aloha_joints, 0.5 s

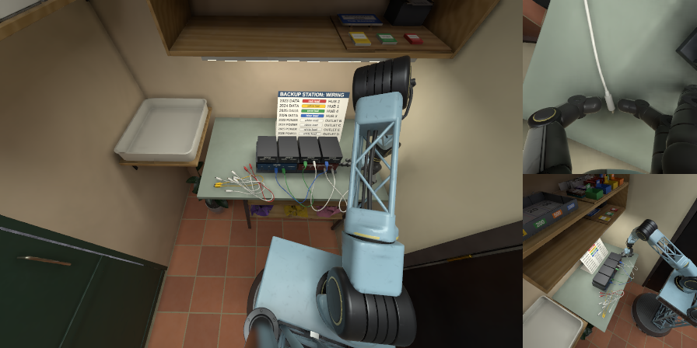R joints -11 57 -33 102 -130 -37 81, 706 -150 10, 0 0 -100, 68 73 0, 23, tips 0 -25 158, 30 122 160, 0 22 160, -30 120 161. Torso joints 599. Base. Camera 8 223 898, 53 16 -83, 28 -96 0
[-0.199, 1.000, -0.580, 1.777, -2.266, -0.649, 1.411, 0.15, 0.000, -0.025, 0.158, 0.030, 0.122, 0.160, 0.000, 0.022, 0.160, -0.030, 0.120, 0.161, 0.599, 0.000, 0.000, 0.000]

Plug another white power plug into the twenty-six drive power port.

[-0.193, 1.017, -0.570, 1.770, -2.252, -0.638, 1.403, 0.15, 0.000, -0.024, 0.158, 0.030, 0.125, 0.156, 0.000, 0.022, 0.160, -0.030, 0.122, 0.159, 0.599, 0.000, 0.000, 0.000]
